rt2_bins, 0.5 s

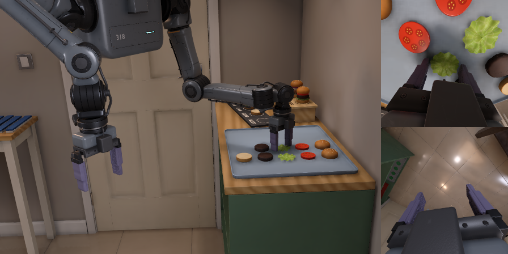R 352 -402 1045, 0 0 -100, 0 -100 0, 94. L 432 380 880, 0 0 -100, -25 -97 0, 68. Base. Camera 1095 -907 1460, -62 71 -33, 76 64 -6

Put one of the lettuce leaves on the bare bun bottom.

0 128 128 128 128 128 128 0 128 128 126 129 128 128 91 128 128 128
